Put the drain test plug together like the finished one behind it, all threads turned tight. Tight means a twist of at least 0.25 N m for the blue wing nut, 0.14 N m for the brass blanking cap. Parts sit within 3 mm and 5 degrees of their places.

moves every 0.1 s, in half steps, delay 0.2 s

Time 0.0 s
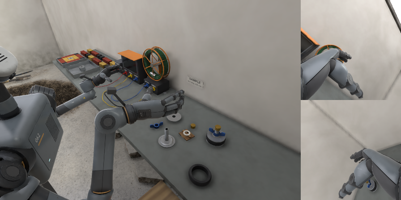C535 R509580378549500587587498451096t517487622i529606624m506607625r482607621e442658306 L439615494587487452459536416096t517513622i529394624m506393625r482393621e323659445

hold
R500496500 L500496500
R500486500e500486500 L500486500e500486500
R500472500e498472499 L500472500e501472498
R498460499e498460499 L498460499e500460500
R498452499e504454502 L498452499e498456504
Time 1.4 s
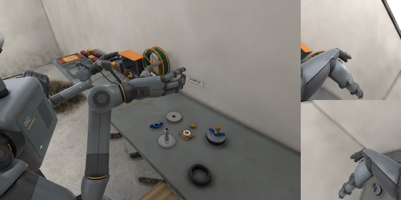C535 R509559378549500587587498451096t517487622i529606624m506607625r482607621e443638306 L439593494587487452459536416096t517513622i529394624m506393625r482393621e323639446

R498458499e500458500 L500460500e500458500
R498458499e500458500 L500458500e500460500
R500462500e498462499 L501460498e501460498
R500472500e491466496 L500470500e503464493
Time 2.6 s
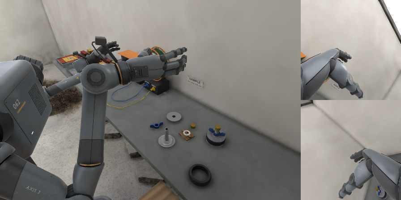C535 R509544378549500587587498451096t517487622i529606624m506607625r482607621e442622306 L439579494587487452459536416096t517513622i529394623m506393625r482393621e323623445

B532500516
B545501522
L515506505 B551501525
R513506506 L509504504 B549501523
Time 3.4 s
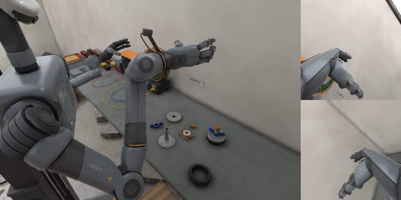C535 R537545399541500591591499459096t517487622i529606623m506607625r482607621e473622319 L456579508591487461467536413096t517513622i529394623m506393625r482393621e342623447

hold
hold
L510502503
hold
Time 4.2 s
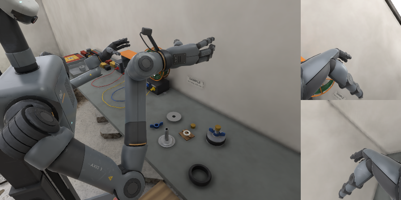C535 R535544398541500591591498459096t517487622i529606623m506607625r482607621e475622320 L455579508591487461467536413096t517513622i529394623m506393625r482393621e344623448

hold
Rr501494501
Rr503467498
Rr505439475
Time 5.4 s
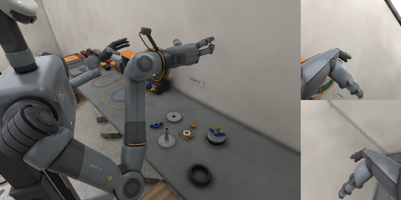C535 R535544398541500591591498459096t517487622i529606624m506607625r487540567e475622320 L455579508591487460467536413096t517513622i529394623m506393625r482393621e344623448

R512578466483484507500 L552560474511518532500
R514594458479480507500e457514410 L563574471515522538500
R516602457474480508500e456504403 L570582470518522542500
R516606457474478508500e456494408 L573586469521522544500
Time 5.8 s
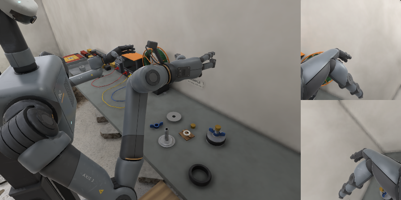C535 R536558393532512594595498468096t517487622i529606623m506607625r487540567e470625311 L463590503587506451452534419096t517513622i529394623m506393625r482393621e341617455

R516606457474478508500e458486413 L573586469524524543500
R516606457473480505500e464478418 L574584467525524541500e549416601
R516606457471480504500e471470426 L574584467528522538500
R516606457471478504500 L574586467531522537500
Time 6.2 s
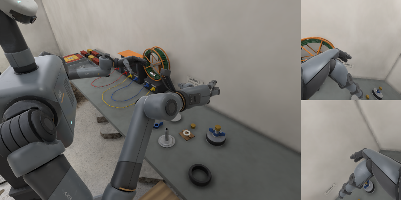C535 R539582384516531594599498484096t517487622i529606623m506607625r487540567e460625291 L479610496570540440429527435096t517513622i529394623m506393625r482393621e345603475

R516604459474478503500 L575584465533522534500
R515600460475480501500 L569578467533522529500
R512588466478484500500 L560570471533518525500
R510578469480486499500 L554562475530516521500
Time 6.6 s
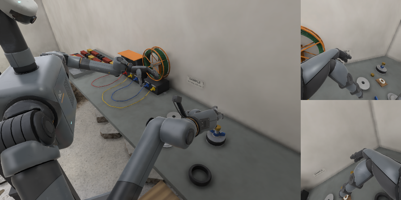C535 R542605375500550587600499500096t517487622i529606623m506607625r487540567e454618277 L494629488545568443413519454096t517513622i529394623m506393625r482393621e362587493

R509570473480486499500 L549554477527516518500
R508560475483488498500 L544546479524514514500
R509554478486488498500 L539544479523512513500
R508554479486488498500 L535544477521512512500e573484504
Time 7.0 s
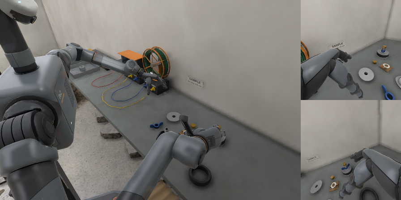C535 R544622368491562578599499512096t517487622i529606623m506607625r487540567e454612271 L505643483527585455406514469096t517513622i529394623m506393625r482393621e383579500

R508552479486490498500 L535544477522512510500e581470502
R506554478486490498500 L537546478522512510500e593460496
R508556479486490498500 L538546481522512509500e596456489
R508558479486488498500 L538546481524512510500e598460481
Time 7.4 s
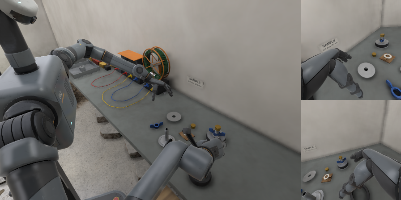C535 R545635363486570570598499520096t517487622i529606623m506607625r487540567e455609270 L513653479517593467403510479096t517513622i529394623m506393625r482393621e400576501

R508568475484486497500 L542556478529514509500e611460467
R511584468478484494500e507500503 L549566472533518509500e633464446
R513596464478482491500 L549560477533516509500e623472437
R513596464478482491500 L539548483528512507500
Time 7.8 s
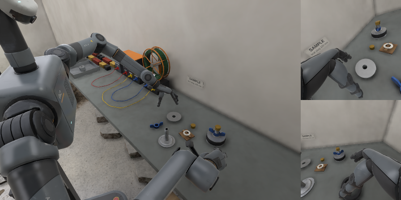C535 R547649358482578560595500530096t517487622i529606623m506607625r487540567e457608270 L522665474508598483401506491096t517513622i529394623m506393625r482393621e422568497

R509582469479484492500 L523530489518508504500
R504558478485488495500 L509512495508504502500
R502534487491492496500
R500514496
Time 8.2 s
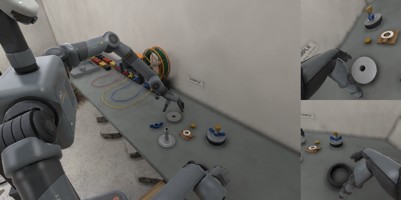C535 R550669350480587544591500542096t517487622i529606623m506607625r487540567e460609273 L529674471502600500400502500096t517513622i529394623m506393625r482393621e442565485

R500502500498500499500
R500500500
hold
hold
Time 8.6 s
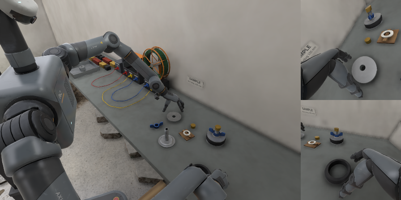C535 R550672349480589541590500544096t517487622i529606623m506607625r487540567e461610274 L529674471502600500400502500096t517513622i529394623m506393625r482393621e443564484

R494504517 L498506486
R489508532 L500512469
R486516542 L502518459
R486520542 L503522457
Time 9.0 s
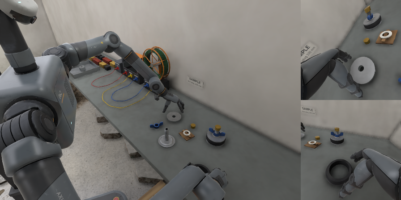C535 R549672352480589541590500544096t517487622i529606623m506607625r487540567e461611275 L529675469502600500400502500096t517513622i529394623m506393625r482393621e444564484

R487526536 L500528469
R491524522 L499526484e512518488
R496516509 L498516495e504512495
Le500506500
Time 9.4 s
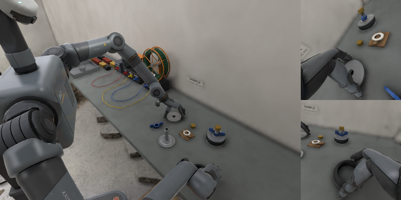C535 R546677359480589541590500544096t517487622i529606623m506607625r487540567e461615279 L529680461502600500400502500096t517513622i529394623m506393625r482393621e450564477

hold
hold
hold
L500502500
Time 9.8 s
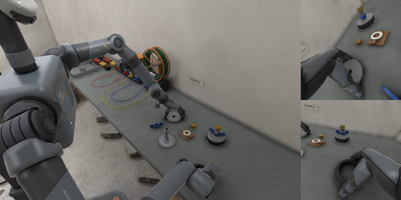C535 R546678360480589541590500544096t517487622i529606623m506607625r487540567e461616280 L529681461503600500400503500096t517513622i529394623m506393624r482393621e451565477

Rt500505501i500496501m500495500
hold
Rt500507502i500496501m500495500
Rt500502501m500499500
Rt500507502i500495501m500497500r500500499
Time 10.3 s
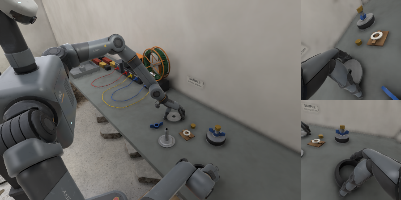C535 R546678360480589541590500544096t517489622i529603624m506604625r487540567e461616280 L529681461503600500400503500096t517513622i529394623m506393624r482393621e451566477

Rt500513503i499492502m500494501r500500497
Rt500516503i499491502m500492501
Rr500500497
R499490502t500515503i499491502m500492501r500500497
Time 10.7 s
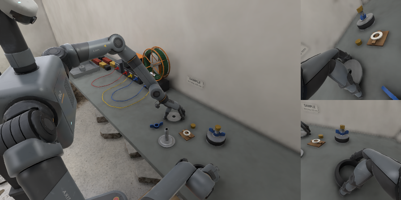C535 R546678360480589541590500544093t517492623i529601625m506602624r487540565e461616280 L529681461503600500400503500096t517513622i529394623m506393624r482393621e451565477

R498470504m500492500r500500497
R490452515t501513502r500500497
R474444536500502500500
R459444558i500492501r500501497
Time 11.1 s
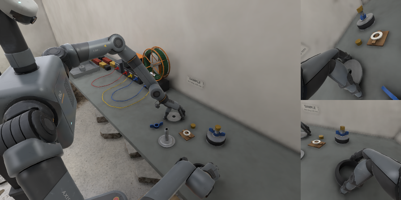C535 R546676360480589541590500544088t516495624i528599625m506600625r487540561e461615279 L529681461503600500400503500096t517513622i529394623m506393624r482393621e451565477

R447448572500504500500
R442454579502504501500t502512502i500492501m500494501
R441456580502504501500t502512502r500501499 Lm500500501
R445456578500504500500
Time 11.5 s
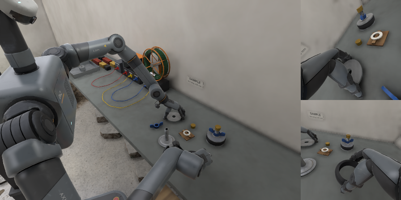C535 R538664371481589541591500542085t516497624i528598625m506598625r487541558e459617279 L529681461503600500400503500096t517513622i529394623m506393624r482393621e451565477

R447460572
R458468560500502500500
R468478542 L500502500
R481486526
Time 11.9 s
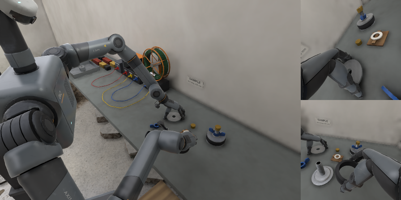C535 R526655388483589542592500539082t517498625i528597625m506597625r487542557e457623285 L529681461503600500400503500096t517513622i529394623m506393625r482393621e451565477

R493494510502500501500
R499498502 Lm500500499
hold
Rt500510501i500493501m500495500r500501499
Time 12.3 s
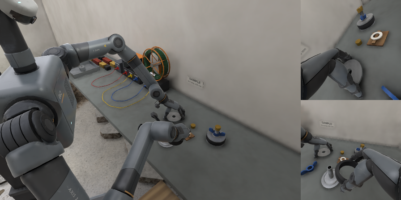C535 R521651394483589543593500538081t517499625i528597625m506597626r487542557e457625289 L529681461503600500400503500096t517513622i529394623m506393625r482393621e451565477

R495500511
R487500531e508506520
R478502554e511512537
R473502569 Lm500501501
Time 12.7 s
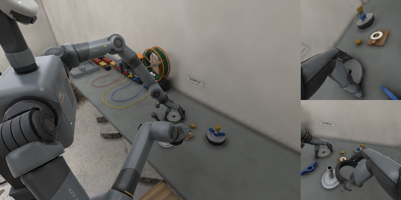C535 R521651395483589543593500538081t516499625i528596625m506596625r486543556e457625289 L529681461503600500400503500096t517513622i529394623m506393624r482393621e451565477

R472512571
R477532562
R484552539
R492564516
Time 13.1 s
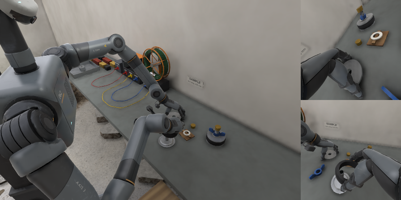C535 R515653408482589543592500538080t516500625i528596626m506596625r486543556e459629299 L529681461503600500400503500096t517513622i529394623m506393625r482393621e451565477

R498570504
R501566498
R498554499
R498538499
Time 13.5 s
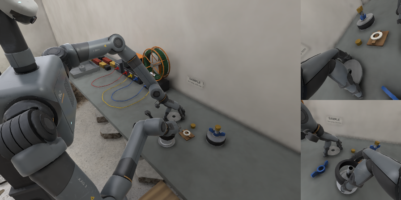C535 R513666414482589543592500538081t516499625i528596625m506596625r486543556e456632304 L529681461503600500400503500096t517513622i529394623m506393625r482393621e451565477

R500528500
R501524498e500500500
R501518498 Lm500501500
R500508500
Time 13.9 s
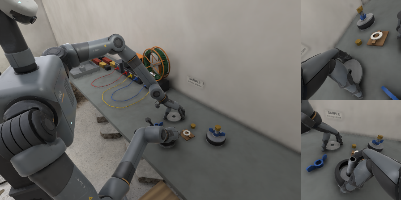C535 R513675414482589543592500538085t516496624i528597625m506598625r486543556e453634305 L529681461503600500400503500096t517513622i529394623m506393625r482393621e451565477

hold
hold
Rt501511502i500494501m499494500 L500504500
Rt500504501i500498500m500498500
R500502500t500501500i500500501m500500501 L500506500
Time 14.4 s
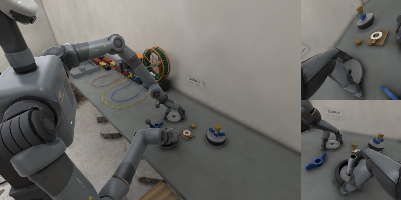C535 R513677414483589543592499538089t516494624i528598625m506599625r486543556e453634305 L529681461503600500400503500096t517513622i529394623m506393624r482393621e451566477

Rt500501500i500500501m500500501
Rt500500501i500500501m500501500
R501498498t500499500i500501500m500501500
R503482495t500497500i500504499m500504500r500499502
R507460486t501498499i501505498m500505500r500499505
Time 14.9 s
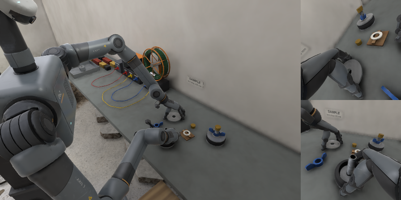C535 R513677414483589543592499538095t516490623i529601625m506602625r486543556e453634305 L529681461503600500400503500096t517513622i529394623m506393624r482393621e451566477

R518444462r500497506
R528438438502502501500i500502499m500501499r500498506
R533442418509510504500r500499505
R534450406517520506500r500500504 Lm500501501
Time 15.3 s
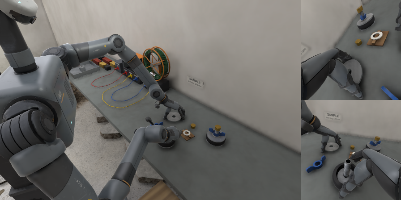C535 R515670410483589543593499538096t517487621i529606623m506607625r487541561e455632301 L529681461503600500400503500096t517513622i529394623m506393624r482393621e451566477

R534458401523530507500
R533462400527534509500e439486437
R531466404530534508500e434488448
R528470414529532505500e435494464
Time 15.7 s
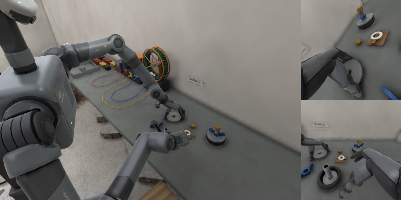C535 R522658390487582555597499524096t517487621i529606623m506607624r487540566e449628286 L529681461503600500400503500096t517513622i529394623m506393625r482393621e451566477

R523478433521526501500e446500478
R517486455513518500500e463502489
R509494478507510499500e482502496 Lt501499500
Re494502499
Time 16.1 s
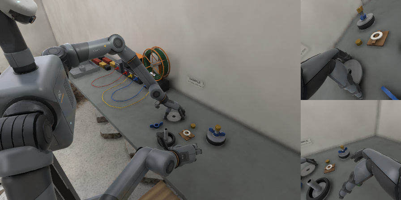C535 R528651372499569572600500501096t517487621i529606623m506607624r487540566e436626277 L529681461503600500400503500096t517513622i529394623m506393625r482393621e451566477

R502500501
hold
hold
Lm500500501
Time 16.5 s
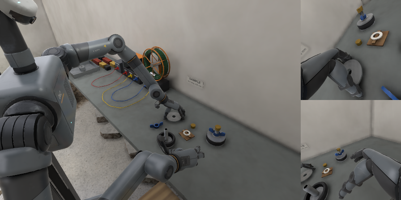C535 R529650369503567574600500497096t517487621i529606623m506607624r487540566e433626277 L529681461504600500400504500096t517513622i529394623m506393625r482393621e451566477

R501502503 Lt499500500m500500501
Lm500499500
Lm500500499
R502502501
R502502501
hold
Lm500500501
hold
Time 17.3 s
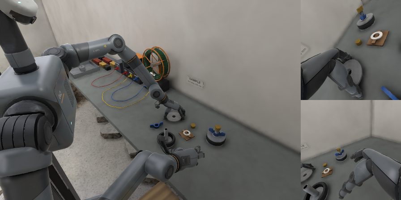C535 R529650369502567574600500497096t517487621i529606623m506607624r487540566e433627277 L529681461503600500400503500096t517513622i529394623m506393624r482393621e451566477

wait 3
Lt500488502i500504501m500505500r500505500e498506504
hold
Li500504501m500506501r500505500
Lt500491501i499506500m500506500r500505500
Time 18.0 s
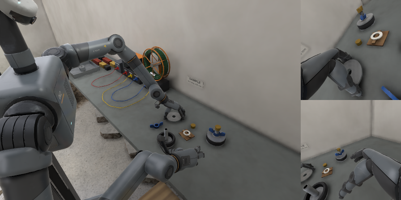C535 R529650369502567574600500497096t517487621i529606623m506607624r487540566e433627277 L529681461503600500400503500096t517509622i529397624m506394624r482396621e450566477

Lt500492500m500506500r500505500
L500506500t500498501i500505500r500505500
Lt500493501i500502501m500502501
L500506500500500500500t501484502i500506502m500504501
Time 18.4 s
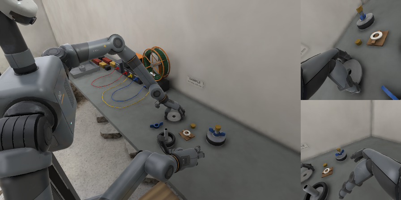C535 R529650369502567574600500497096t517487621i529606623m506607624r487540566e433627277 L529681461502600500400502500087t516503623i528402624m506397624r483402621e450566477

Lt501474501i499510502m500505501
Lt501473501i499511502m500507501r500504500
L501494498m500508501
L501472498i499511501e492474507
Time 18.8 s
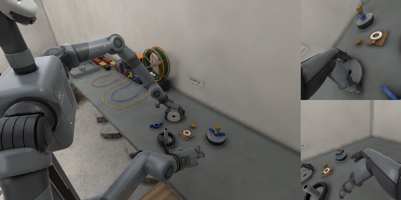C535 R529650369502567574600500497096t517487621i529606623m506607624r487540566e433627277 L529681461502600500400502500085t516502624i528403625m506398624r483403621e450566477

L495448482501502498500i499512501r500505501e495448502
L480434455501504498500e496428494
L467428431500506500500e497424488
L462432417500508500500e496430485
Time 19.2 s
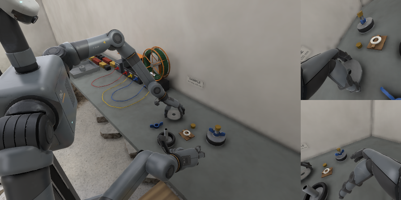C535 R530650370502567574600500497096t517487621i529606623m506607624r487540566e433626277 L528674458502600500400502502084t516501624i528404625m506398624r483403621e450560477

L461440415500508500500e493440488
L461446419500508500500e491456491
L469454432500506500500e488466497
L476466448499504502500e492478498
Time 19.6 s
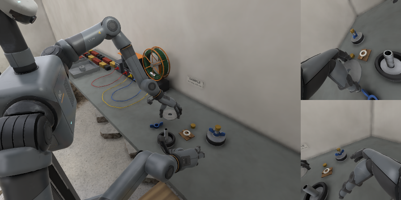C535 R529650369502567574600500497096t517487621i529606623m506607624r487540566e433626277 L519660440502600500400502507084t516501624i528404625m506398624r483403621e449545475

L486480469499504502500e496490500
L494490488
hold
hold
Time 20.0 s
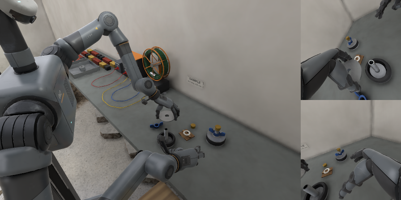C535 R529650369502567574600500497096t517487621i529606623m506607624r487540566e433626277 L515654431502600500401502510084t516501624i528404625m506398624r483403621e447540474

L500500500
hold
hold
hold
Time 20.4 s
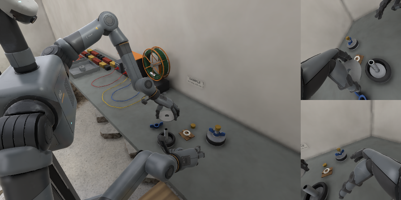C535 R529650369502567574600500497096t517487621i529606623m506607624r487540566e433626277 L515654431502600500401502510084t516501624i528404625m506398624r483403621e446539475

hold
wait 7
L496500476e506508496
L493500450e512516493
L488502432502500501500e519522489
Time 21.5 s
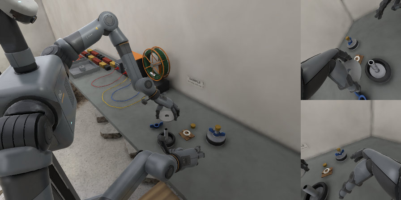C535 R529650369502567574600500497096t517487621i529606623m506607624r487540566e433626277 L515654430502600500401502510084t516501624i528404625m506398624r483403621e446539475

L489502426e521526488
L489506435e521530488
L493508450e517532493
L495506473
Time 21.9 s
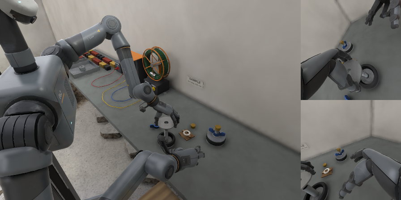C535 R529650369502567574600500497096t517487621i529606623m506607624r487540566e433626277 L513655416501600500401501510084t516501624i528404625m506398624r483403621e450544472

hold
L500498500
hold
hold
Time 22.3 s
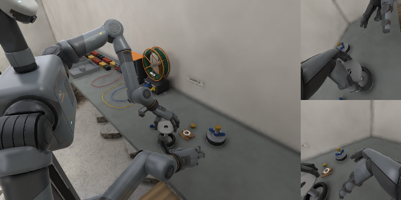C535 R529650369502567574600500497096t517487621i529606623m506607624r487540566e433626277 L512656411501600500401501510084t516501624i528404625m506398624r483403621e452548471

hold
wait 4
L499500497e497510505
L499504497e498518508
L500508500e497520510
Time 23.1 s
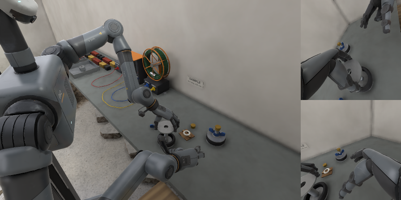C535 R529650369502567574600500497096t517487621i529606623m506607624r487540566e433626277 L512656411502600500401501510084t516501624i528404625m506398624r483403621e452548472

L499508502e500518504
L499510502e502514501
L500508500e499510502
Le500506500
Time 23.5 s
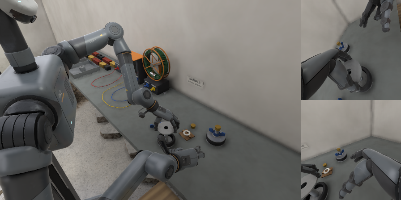C535 R529650370502567574600500497096t517487621i529606623m506607624r487540566e433626277 L512658411501600500401501510084t516501624i528404625m506398624r483403621e452552473

hold
hold
L498500499
hold
